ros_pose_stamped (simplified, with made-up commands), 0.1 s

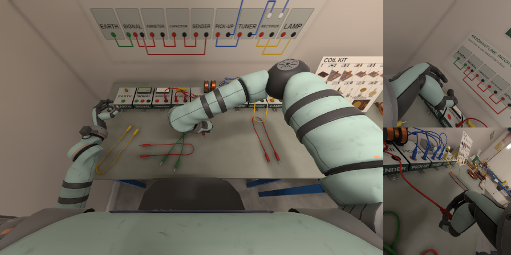R 376 -47 72, 10 6 -99, 19 -98 -4, 0, tips 14 30 89, 16 47 91, 5 37 53. L 434 292 199, 76 -65 0, -65 -76 0, 11, tips 15 -23 90, 14 -57 91, 5 -37 62. Base. Head 0 55. Camera 105 2 577, 50 0 -86, 0 -100 0
right_pose: {position: {x: 0.3757, y: -0.0474, z: 0.0720}, orientation: {x: -0.994, y: -0.092, z: -0.051, w: 0.024}}
right_gripper: {position: 0.0000}
right_thumb: {thumb_x: 0.0142, thumb_y: 0.0301, thumb_z: 0.0892}
right_index: {index_x: 0.0157, index_y: 0.0468, index_z: 0.0907}
right_middle: {middle_x: 0.0051, middle_y: 0.0368, middle_z: 0.0534}
left_pose: {position: {x: 0.4338, y: 0.2922, z: 0.1991}, orientation: {x: 0.662, y: -0.246, z: 0.665, w: 0.244}}
left_gripper: {position: 0.0114}
left_thumb: {thumb_x: 0.0146, thumb_y: -0.0228, thumb_z: 0.0901}
left_index: {index_x: 0.0143, index_y: -0.0568, index_z: 0.0912}
left_middle: {middle_x: 0.0054, middle_y: -0.0367, middle_z: 0.0622}
base: {forward: 0.0000, left: 0.0000, turn_left: 0.000}
head: {pan: 0.001, tilt: 0.962}

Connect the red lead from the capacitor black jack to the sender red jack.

right_pose: {position: {x: 0.3877, y: -0.0456, z: 0.1108}, orientation: {x: -0.985, y: -0.116, z: -0.115, w: 0.049}}
right_thumb: {thumb_x: 0.0176, thumb_y: 0.0484, thumb_z: 0.0777}
right_index: {index_x: 0.0197, index_y: 0.0289, index_z: 0.0780}
right_middle: {middle_x: 0.0050, middle_y: 0.0378, middle_z: 0.0528}
left_pose: {position: {x: 0.4338, y: 0.2920, z: 0.1991}, orientation: {x: 0.663, y: -0.246, z: 0.664, w: 0.243}}
left_gripper: {position: 0.0115}
left_thumb: {thumb_x: 0.0145, thumb_y: -0.0229, thumb_z: 0.0901}
left_index: {index_x: 0.0138, index_y: -0.0574, index_z: 0.0909}
left_middle: {middle_x: 0.0054, middle_y: -0.0368, middle_z: 0.0616}
base: {forward: 0.0001, left: 0.0002, turn_left: 0.000}
head: {pan: 0.000, tilt: 0.960}
